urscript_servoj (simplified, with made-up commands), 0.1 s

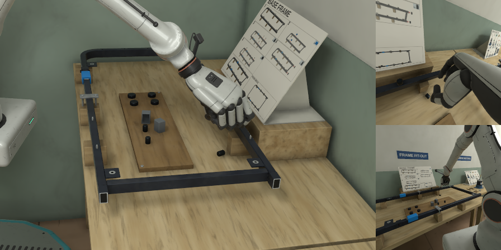R joints 3 24 100 -24 16 47, 777 -17 109, 19 23 -95, 86 -50 5, 12, tips 25 43 154, 25 91 156, 9 61 105, -14 57 94, -30 55 85. Torso joints 430. Base. Camera 671 -1317 764, 0 89 -45, 100 3 6
servoj([0.0505, 0.4273, 1.7436, -0.4247, 0.2789, 0.8158])
rq_move(232)
set_thumb([0.025, 0.043, 0.154])
set_index([0.025, 0.091, 0.156])
set_middle([0.009, 0.061, 0.105])
set_ring([-0.014, 0.057, 0.094])
set_little([-0.030, 0.055, 0.085])
set_torso([0.430])
set_base([0.000, 0.000, 0.0000])

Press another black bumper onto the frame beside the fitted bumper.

servoj([0.0232, 0.4098, 1.7980, -0.7382, 0.2752, 1.2483])
set_middle([0.008, 0.062, 0.105])
set_little([-0.029, 0.055, 0.085])
set_base([0.000, 0.000, -0.0001])
